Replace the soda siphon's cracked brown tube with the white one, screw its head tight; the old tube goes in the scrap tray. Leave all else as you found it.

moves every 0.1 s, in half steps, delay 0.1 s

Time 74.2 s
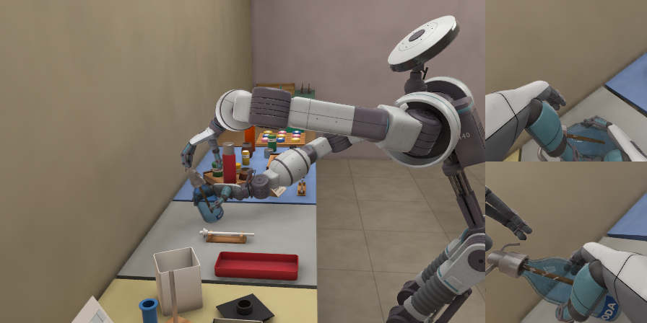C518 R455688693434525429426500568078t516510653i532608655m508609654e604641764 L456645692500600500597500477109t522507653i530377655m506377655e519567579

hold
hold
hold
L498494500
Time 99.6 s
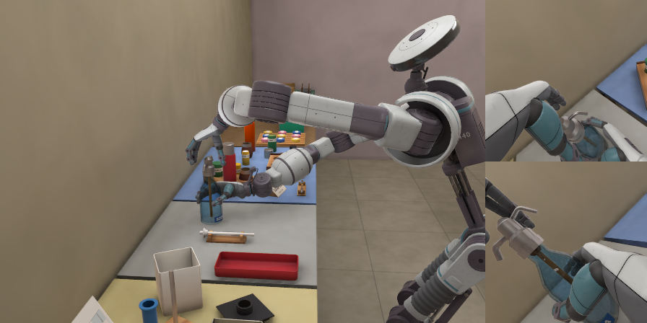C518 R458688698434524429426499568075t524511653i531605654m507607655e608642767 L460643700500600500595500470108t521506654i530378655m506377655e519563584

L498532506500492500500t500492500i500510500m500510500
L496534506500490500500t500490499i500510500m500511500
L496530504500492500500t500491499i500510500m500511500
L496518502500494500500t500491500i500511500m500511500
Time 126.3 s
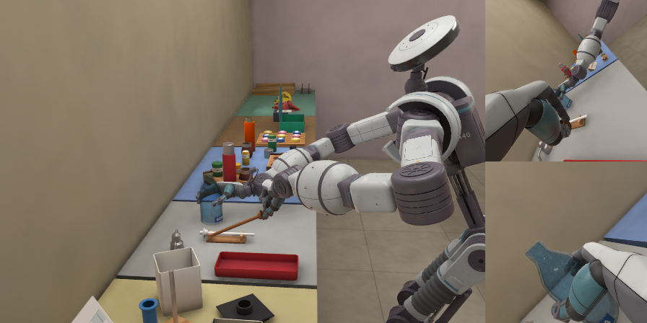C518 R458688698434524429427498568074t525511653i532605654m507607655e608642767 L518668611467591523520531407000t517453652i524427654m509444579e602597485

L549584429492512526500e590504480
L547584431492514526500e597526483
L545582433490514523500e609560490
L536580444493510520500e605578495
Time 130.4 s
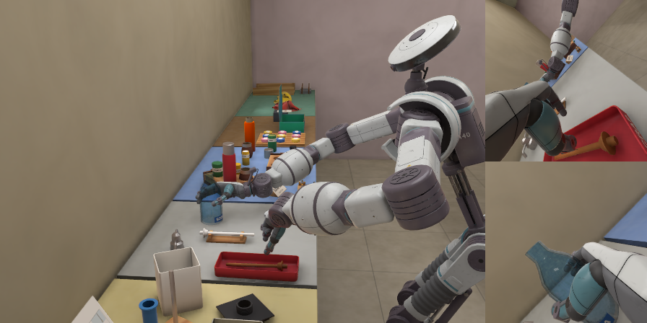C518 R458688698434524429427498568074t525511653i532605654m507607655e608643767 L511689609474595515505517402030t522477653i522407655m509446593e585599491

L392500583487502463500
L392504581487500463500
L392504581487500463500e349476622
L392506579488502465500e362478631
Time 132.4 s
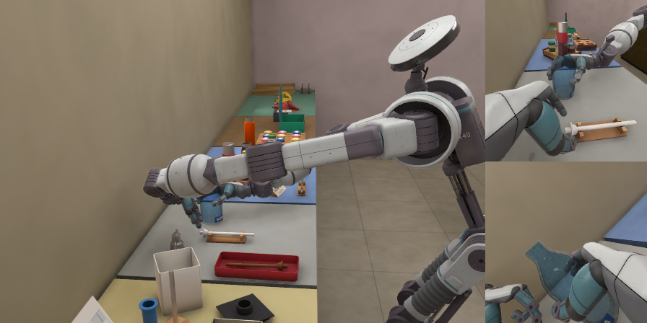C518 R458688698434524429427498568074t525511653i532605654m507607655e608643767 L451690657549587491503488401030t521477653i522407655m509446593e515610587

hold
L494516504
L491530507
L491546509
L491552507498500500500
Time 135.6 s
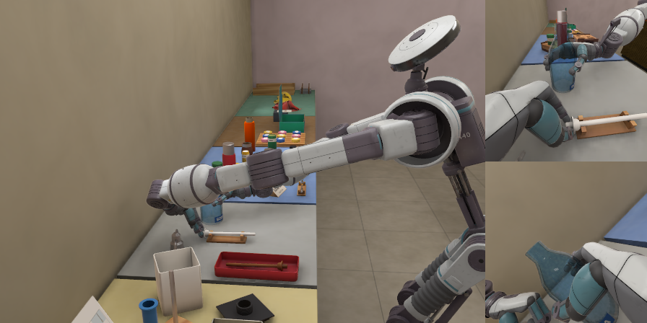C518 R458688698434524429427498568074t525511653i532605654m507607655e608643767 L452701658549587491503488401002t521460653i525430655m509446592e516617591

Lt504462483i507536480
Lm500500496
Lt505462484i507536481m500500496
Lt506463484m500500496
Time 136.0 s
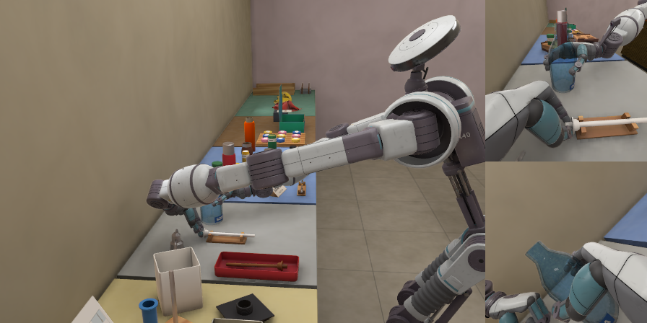C518 R458688698434524429427498568074t525511653i532605654m507607655e608643767 L452701658549587491503488401000t520458653i525431655m509446587e516617591

Lm500500496
hold
Lt508463483m500500496
L498502500
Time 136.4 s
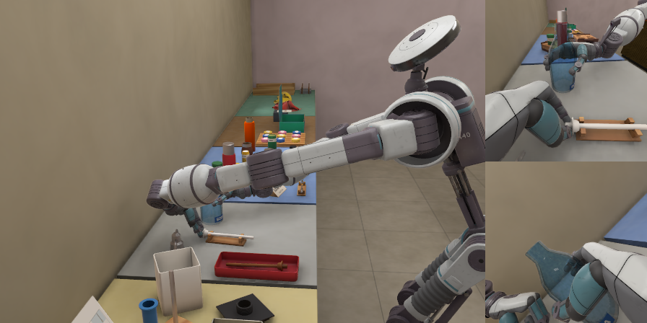C518 R458688698434524429427498568074t525511653i532605654m507607655e608643767 L452701658549587491503488401000t519458653i525431655m509446583e516617591

L498494500
L496482500t509463484m500499498
L496464502
L496448504500500504500
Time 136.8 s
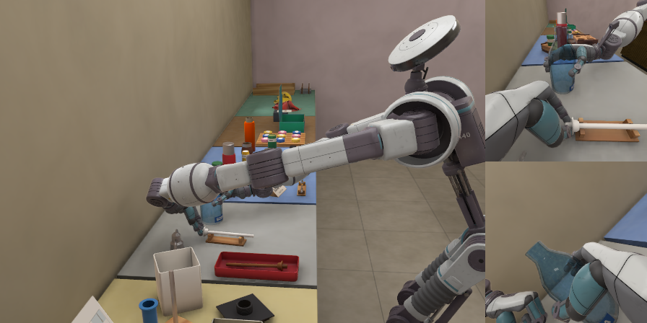C518 R458688698434524429427498568074t525511653i532605654m507607655e608643767 L452697657549587490503488401000t519457653i525431655m509445580e516615589

L500428504501498512500
L502412502500496522500
L504392504500496532500
L505382508501496540500e521414395
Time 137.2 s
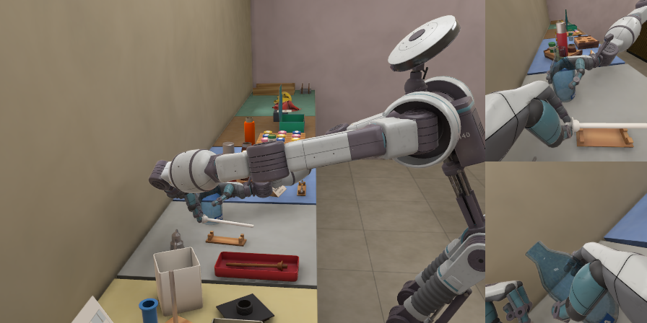C518 R458688698434524429427498568074t525511653i532605654m507607655e608643767 L452680658536593491506488401000t519457653i525431655m509445579e517603573

L507380511501494542500e525414406
L509382513501494540500e528424420
L507382517501494538500e527434436
L507384521501496538500t510463483m500499499e524442450
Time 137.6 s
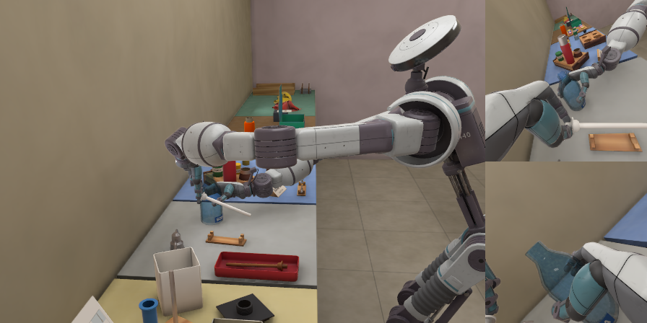C518 R458688698434524429426498568074t525511653i532605654m507607655e608643767 L453656661508599492513491401000t520457653i525431655m509445579e522587556

L506386525501496536500e521442463
L506384526500496534500
L506384528500496532500
L508388529500496532500
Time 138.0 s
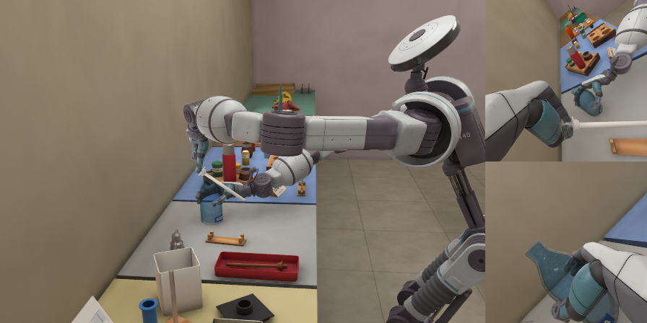C518 R458688698434524429426498568074t525511653i532605654m507607655e608643767 L454632665483598492518495402000t520457653i525431655m509444579e526576550

L506388530500496532500e513454493
L506390530500496532500e512446499
L508392535500496534500
L509400543501494538500
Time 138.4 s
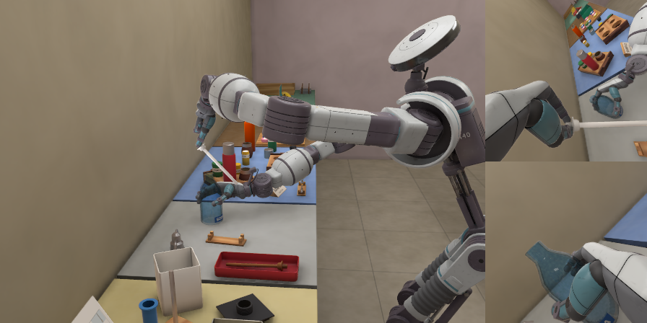C518 R458688698434524429426498568074t525511653i532605654m507607655e608643767 L456608671461592491522500402000t520457653i525431655m509444579e529566549

L512416555501494544500
L515440569498494550500
L518474583498492554500e486472549
L518502587498492552500e480484561
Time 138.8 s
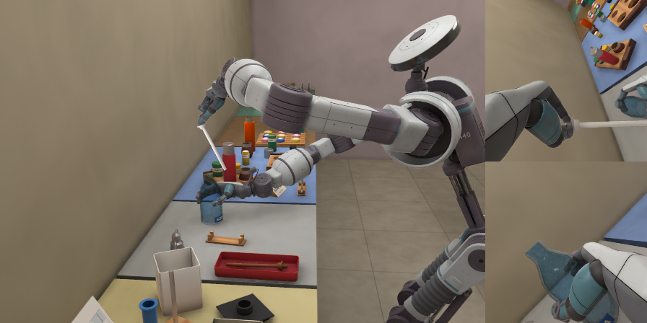C518 R458688697434524429427498568074t525511653i532605654m507607655e608643767 L458594684434574488526507404000t520457653i525431655m509444579e528560555

L515520577501496544500e478500559
L510524561500498534500
L505520544500498526500t511463483
L502516532501498518500
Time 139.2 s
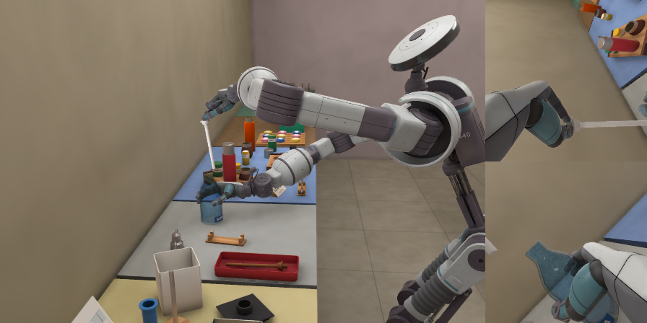C518 R458688698434524429427498568074t525511653i532605654m507607655e608643767 L461596697418555486526514404000t521457653i525431655m509444579e523560566

L500514522501498512500
L499510514
L496506506500500504500
Lt505463483i507536481
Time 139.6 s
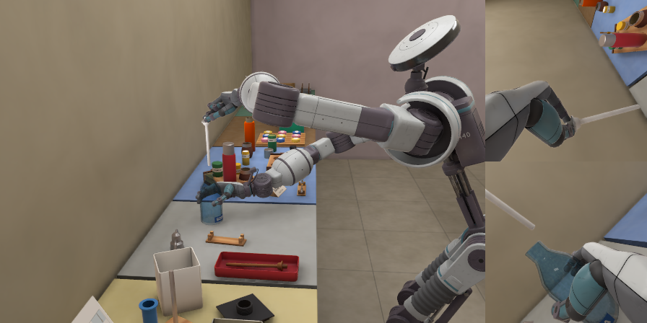C518 R458688698434524429427498568074t525511653i532605654m507607655e608642767 L462596700415550485526516405000t526458653i525431655m509444579e522562569

hold
hold
L496504502
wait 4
Lt503463483
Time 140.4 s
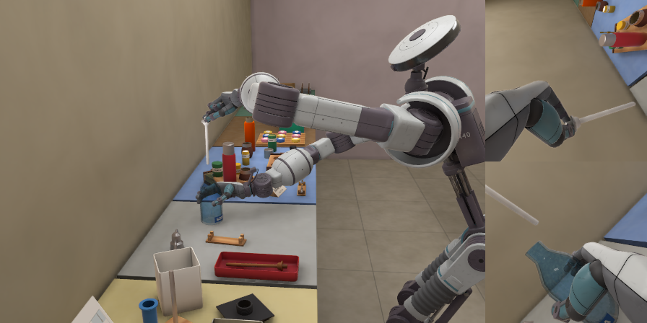C518 R458688698434524429427498568074t525511653i532605654m507607655e608643767 L462597700415550485526516405000t525458653i524431655m509444579e522562569

hold
L494506502
L492506501498500500500
hold
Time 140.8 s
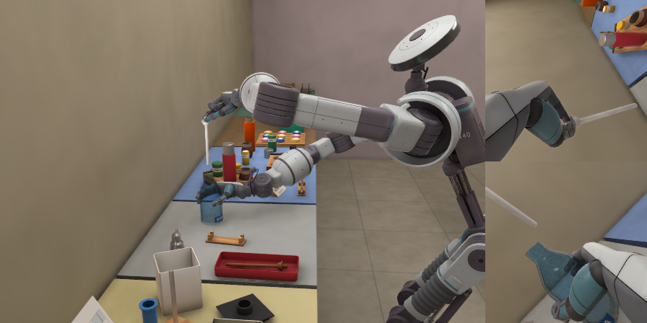C518 R458688698434524429427498568074t525511653i532605654m507607655e608643767 L461597700414550485526516405000t525458653i524431655m509444579e522562569

hold
L496504502
hold
L496506502498500498500
L494510504492500497500t503463484
L494514506486500497500
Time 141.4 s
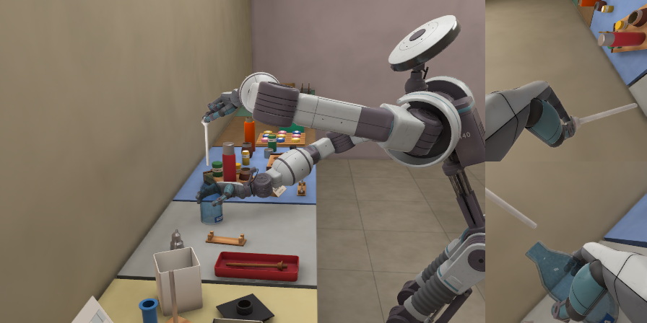C518 R458688698434524429427498568074t525511653i532605654m507607655e608643767 L461597700415550484526513404000t524458653i524431655m509444579e522562570

L494518506482500495500e500478526
L494518506480500495500e500478526
L494514504484500495500e500482524
L494514502488500495500e501486518
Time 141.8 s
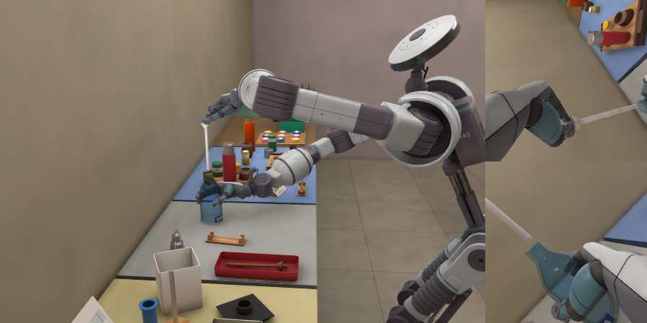C518 R458688698434524429427498568074t525511653i532605654m507607655e608643767 L461600700416550478526501403000t524458653i524431655m509444579e522558574

L494508502e501490510
L496504502498500500500t502463484i507537481e500498504
hold
hold
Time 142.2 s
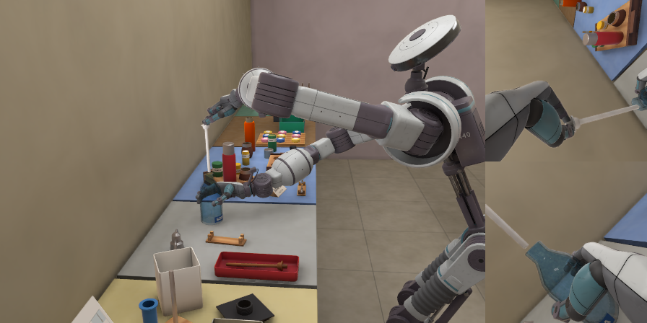C518 R458688698434524429427498568074t525511653i532605654m507607655e608643767 L461601700416550477526498403000t522457653i525430655m509444579e522557575

hold
hold
hold
L494504502502500500500t508466485i506534482
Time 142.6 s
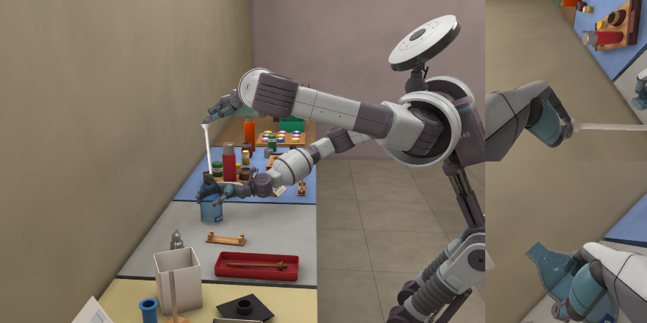C518 R458688698434524429427498568074t525511653i532605654m507607655e608643767 L461601700416550477526498403000t519457652i525431655m509444579e522557575

L494504502506500500500t508470488i505531485
L494504500512500501500t508473490i505528487
L496502498516500503500t507475491i504526489
L496504498516498503500t507476492i505524490
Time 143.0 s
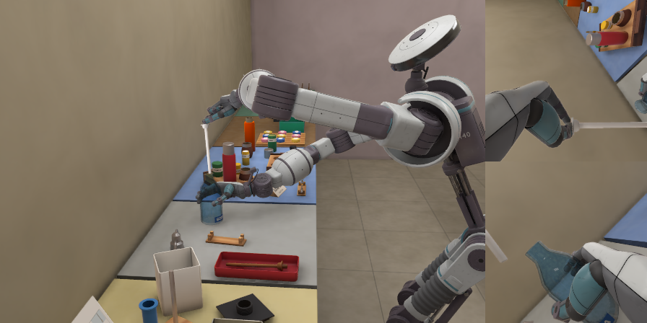C518 R458688698434524429427498568074t525511653i532605654m507607655e608642767 L461600700416550480526505404000t520458653i525431655m509444579e522559573

L494506498516498503500t506477492i504523490
L494504502514500503500i504522491
L494504502510500503500t505478492
Li504521491
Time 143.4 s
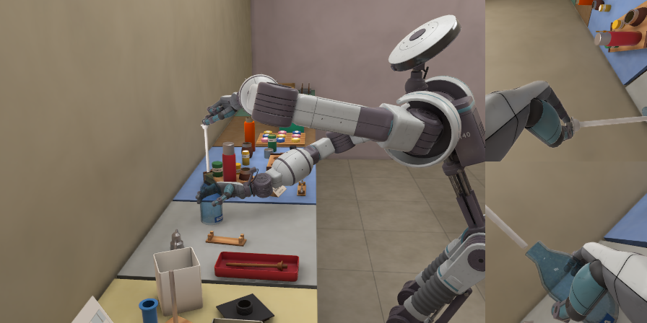C518 R458688698434524429427498568074t525511653i532605654m507607655e608642767 L461600700415550484527515405001t521458653i524431655m509444579e521563570

L496504500
Lt505479493
Li503520492
L494504502
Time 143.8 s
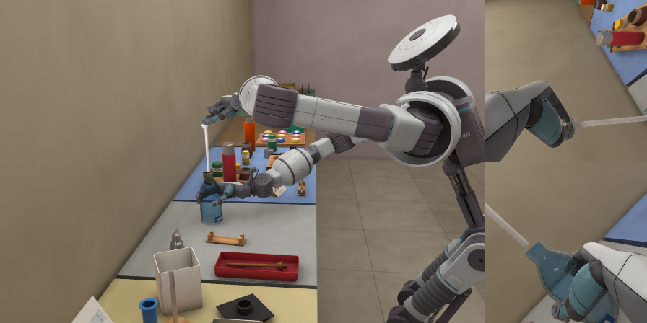C518 R458688698434524429427498568074t525511653i532605654m507607655e608643767 L461600700415550484527516405001t522459653i525431655m509444579e521563570

Lt504479493
hold
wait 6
L498504498
L501504492
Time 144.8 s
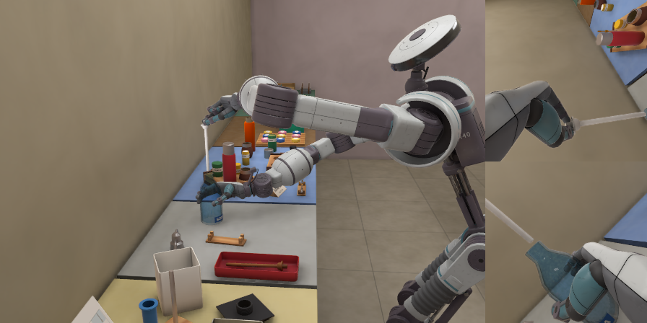C518 R458688698434524429427498568074t525511653i532605654m507607655e608643767 L461600700415550484527515405001t522459653i524431655m509444579e521563570

L501506490
L499510492
L498518498
L496524500e500502496
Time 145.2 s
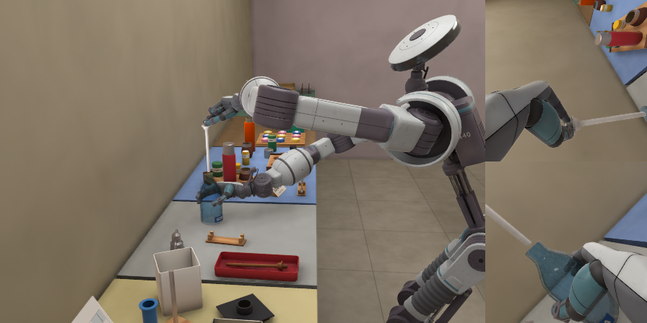C518 R458688698434524429427498568074t525511653i532605654m507607655e608643767 L462602698415550484527516405001t522459653i524431655m509444579e522564568

L496530502
L496530502
L496522502
hold
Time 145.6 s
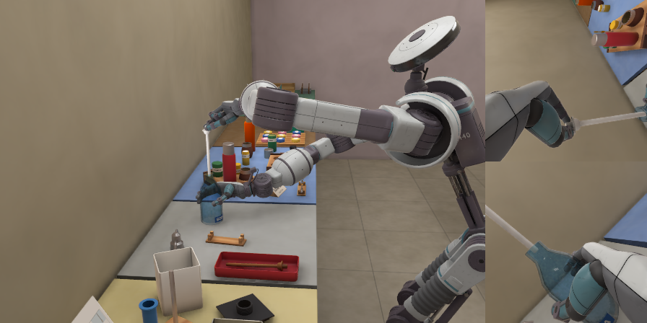C518 R458688698434524429427498568074t525511653i532605654m507607655e608643767 L462606698415550484527516405001t522459653i524431655m509444579e521566568

hold
hold
L494516506498500498500
L491532507
L489558511496500496500
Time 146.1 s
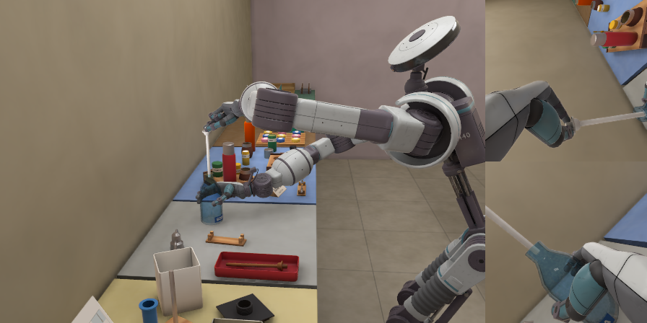C518 R458688698434524429427498568074t525511653i532605654m507607655e608643767 L462608698415550484527515405001t522459653i524431655m509444579e521567569

L489578513494500496500e488522521
L491596511e488530521
L494606506e489540515
L496610500e489550511
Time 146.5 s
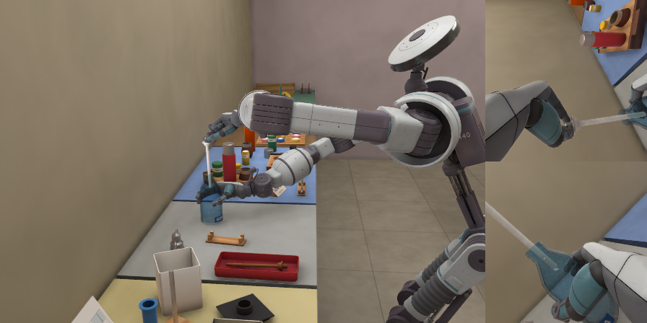C518 R458688698434524429427498568074t525511653i532605654m507607655e608643767 L461623700416551482527512404001t522459653i524431655m509444579e518573573

L496604500e489552509
L498590500e491546509
L498566502e493536508
L496536504500502500500e498518504
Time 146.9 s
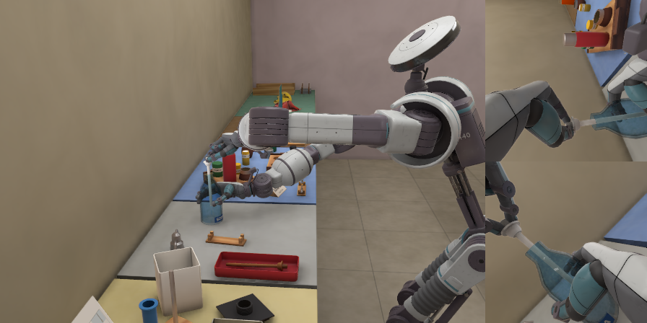C518 R458688697434524429427498568074t526511653i532605654m507607655e608642767 L461642700416551482527512405001t522459653i524431655m509444579e517582575

L496534502e498516502
L496514502e500504502
hold
hold
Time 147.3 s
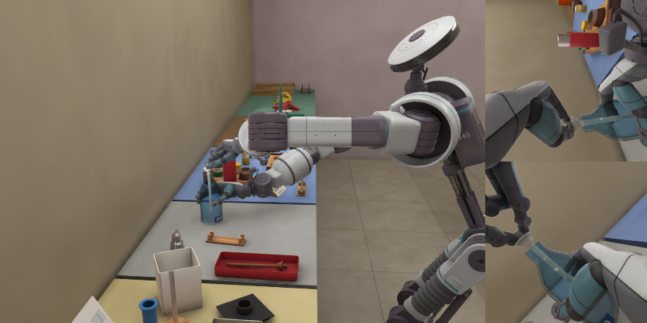C518 R458688698434524429427498568074t526511653i532605654m507607655e608643767 L461647700416551483526511404001t522459653i524431655m509444579e517583576

hold
hold
hold
L496510500
L496516498
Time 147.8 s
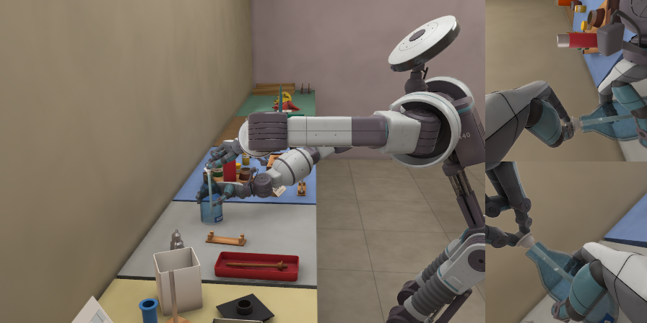C518 R458688698434524429427498568074t526511653i532605654m507607655e608643767 L461647700416551483526512404001t522459653i524431655m509444579e516584576

L496522498504500500500
L496522500506500500500
L498522500508500503500
L496520500508500503500
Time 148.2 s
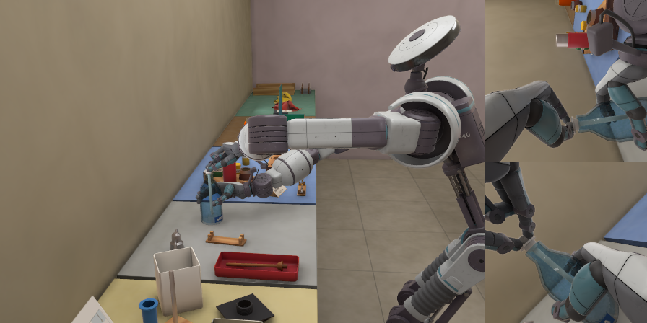C518 R458688698434524429427498568074t526511653i532605654m507607655e608643767 L461650700416551484526514405001t522459653i524431655m509444579e516587575

L496526498508500503500
L494528498508500501500
L492530497508500501500
L490530497
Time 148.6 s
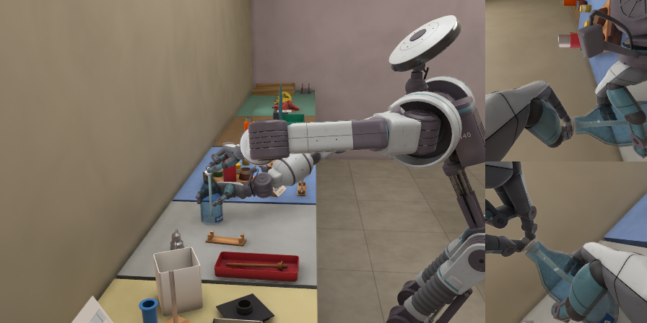C518 R458688697434524429427498568074t526511653i532605654m507607655e608643767 L462651700414550487526521406000t519458652i524430655m509444579e517591573

L490528497t505480494
L490524499500500498500
hold
hold
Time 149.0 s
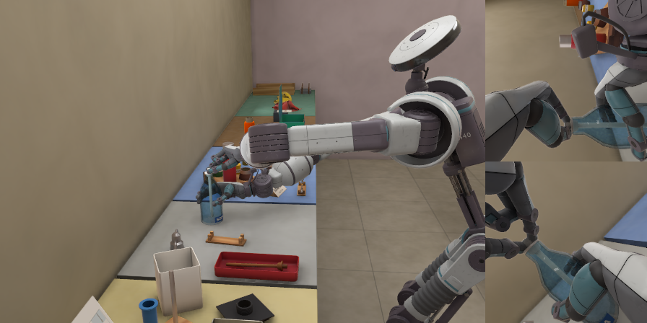C518 R458688697434524429427498568074t526511653i532605654m507607655e608643767 L462652700414550488526523406000t517457652i524430655m509444579e517592573

hold
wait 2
L492520497502500498500
L494520498504500498500e500502498
L494522498504500498500e500504498
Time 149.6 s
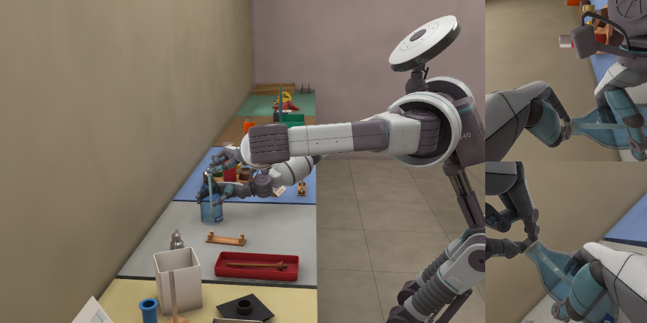C518 R458688697434524429427498568074t526511653i532605654m507607655e608643767 L462652700414550489526524406000t516457652i524430655m509444579e517592572

L494524498504500498500
L492526497t509482494i504522491
L492528497
hold
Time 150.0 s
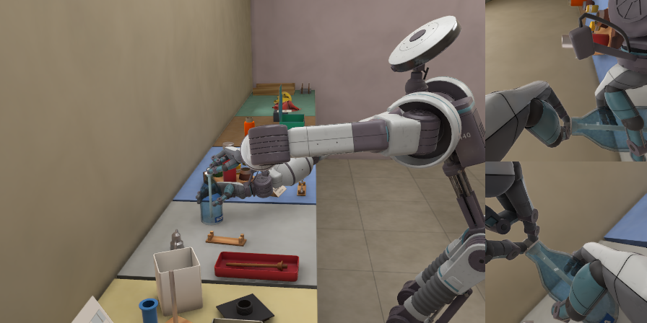C518 R458688697434524429427498568074t526511653i532605654m507607655e608643767 L462653700414550491526527407000t516456652i524430655m509444579e517593572

L492526499t508482494
hold
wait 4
L492520499
L492516499
